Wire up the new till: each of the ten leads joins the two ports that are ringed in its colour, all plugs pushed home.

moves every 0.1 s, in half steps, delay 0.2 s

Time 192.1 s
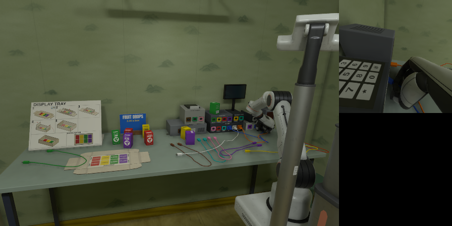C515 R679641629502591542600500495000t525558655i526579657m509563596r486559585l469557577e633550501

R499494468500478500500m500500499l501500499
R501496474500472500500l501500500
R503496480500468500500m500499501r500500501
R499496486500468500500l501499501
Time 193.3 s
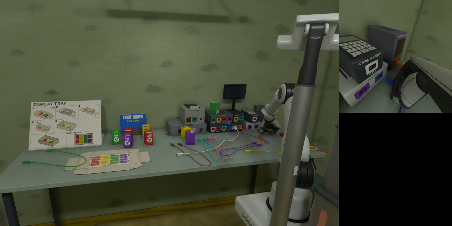C515 R678641622483591538586496550000t525558655i526579657m509562598r486558587l470557579e639539487

hold
hold
R499496498t500499499i500500499m500500502r500500501l500500501
Rt500490501i499507499m500500503r500500503l500500502
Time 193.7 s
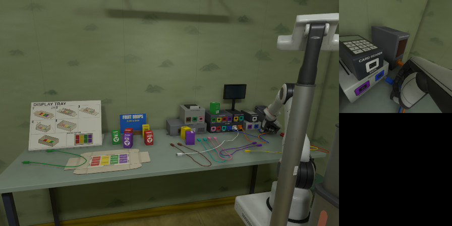C515 R678641622481591537584495555000t525558655i526579657m509562598r486558587l470557579e640539487

Rt500485500i498512499m500500503r500498505l500499505
Rt500485501i498511500m500500503l501498504
Rt500491500m500500503r500500503l500500503
Rm500500503l501500501
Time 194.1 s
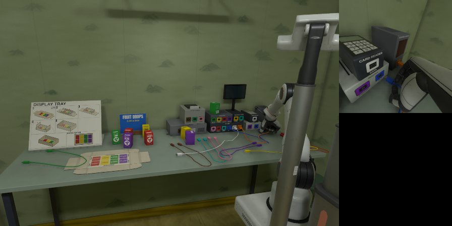C515 R678640622481591537584495554006t525547655i525587656m509562601r486557591l469556583e640539487

Rt500497500m500500503
Rr500500501
Rt499499500
hold
Rt499501500
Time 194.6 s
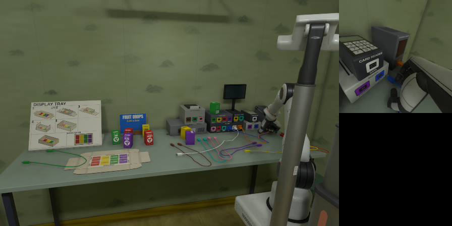C515 R678640622481591537584495554015t524540655i524592657m509561605r486557594l470555585e640539487

hold
R500500500500506500500
R500500500500514500500t500501500
R500498500500518500500
R500498500502518499500t500501500
R500498500502516499500m500501500
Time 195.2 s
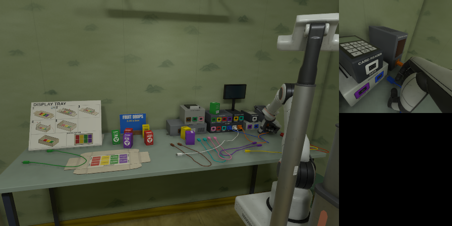C515 R678640622483591538587496549014t524541655i524592657m509561605r486557594l470555585e639539487

R498498501500512500500
R498498501500506500500
hold
hold
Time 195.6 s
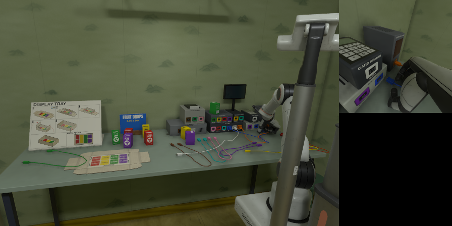C515 R679640623487591540592495540014t524542655i524592657m509562605r486557594l470555585e637540488

R500498497500516500500t500501500i500498500
R502498499500530500500t501502499i501497499m500500499r500500499
R498498504502532499500t501507498i501493497m500500496r500500496l500501497
R498498507502526499500t501511496i502490495m500499495l501500496
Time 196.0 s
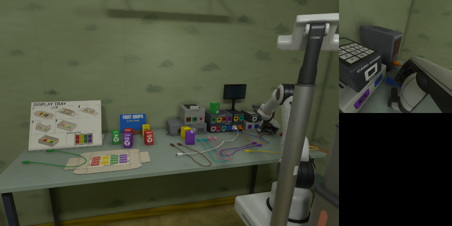C515 R679640622490591541595495532013t524542654i524591657m509562605r486557594l470555585e637540489

R498500507500516500500t500499501i500501501m500500502r500500501l500500501
R498498507i499505503
R498500504m500500503
R498500504m500500501
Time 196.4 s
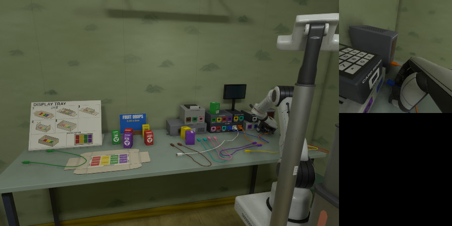C515 R679640624497591542598495517004t525548653i526586655m509561603r486557592l470555583e634543493

hold
R499502498
Rt500498501
Rt499498501
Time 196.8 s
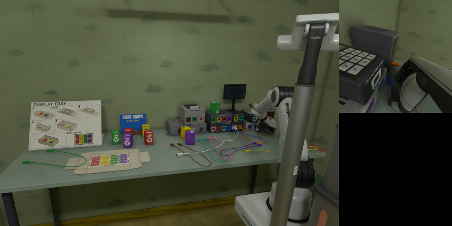C515 R679641625497591542598495517010t525544654i525590657m509562605r486557594l470555585e634544494

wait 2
R500502503499510506500t499504501i500495500
R498502507499520508500
R498502507499514506500i501495500
R497504502500506503500t500502501i501494500
hold
